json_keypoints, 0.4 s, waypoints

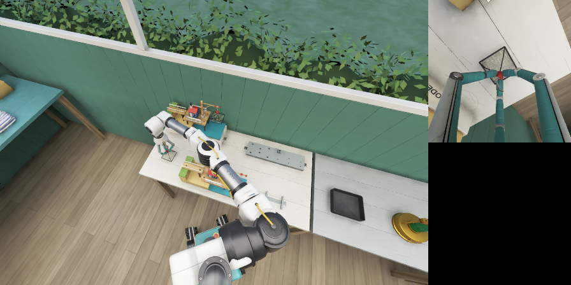R 670 116 72, 0 0 -100, 20 98 0, 10, tips 0 -12 199, 10 6 199, -9 6 199. Base. Camera 58 -23 1103, 48 -16 -86, -31 -95 0
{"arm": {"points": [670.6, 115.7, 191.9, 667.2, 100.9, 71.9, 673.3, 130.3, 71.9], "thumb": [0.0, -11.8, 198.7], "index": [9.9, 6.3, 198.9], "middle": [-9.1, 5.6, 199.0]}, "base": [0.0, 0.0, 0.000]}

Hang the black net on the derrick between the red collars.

{"arm": {"points": [655.0, 83.4, 279.2, 653.6, 74.0, 159.2, 655.9, 93.8, 159.3], "thumb": [0.0, -1.9, 195.3], "index": [-3.2, -1.7, 193.2], "middle": [4.1, -2.2, 193.5]}}
